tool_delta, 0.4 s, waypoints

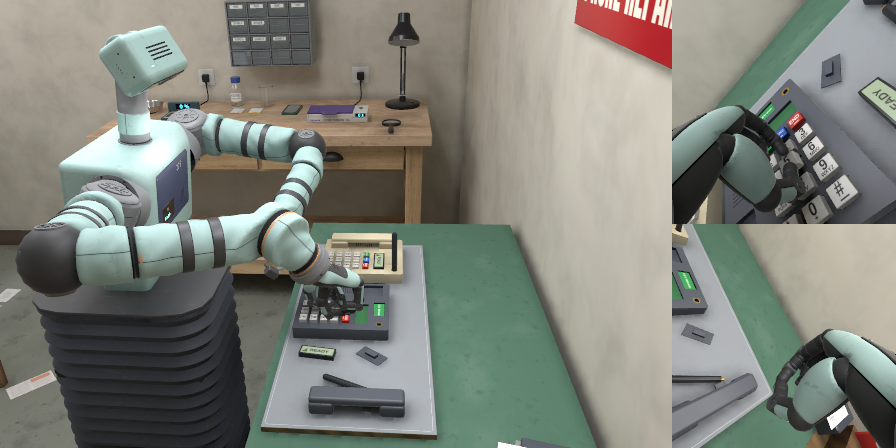R -8 542 786, 0 100 0, 94 0 34, 0, tips 15 33 90, 16 42 91, 6 37 57. L -46 703 1057, 0 100 -1, -100 0 6, 5, tips 14 -26 90, 15 -49 91, 5 -37 53. Base. Camera 756, -1 43 90, 100 3 0

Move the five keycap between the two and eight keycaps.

R500500500500500500500t500502499i501498499m500500500 L499499507500502499495t501493497i501506497m500500500 B500500500
